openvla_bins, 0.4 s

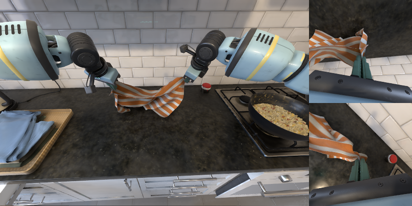R 164 -116 559, -7 31 95, 55 -78 30, 3. L -186 -75 513, 7 34 94, -94 -29 17, 2. Base. Head 0 42. Camera 1411, 0 -74 -67

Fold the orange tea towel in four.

129 107 115 145 131 141 0 124 94 129 149 133 147 0 128 128 128 128 128
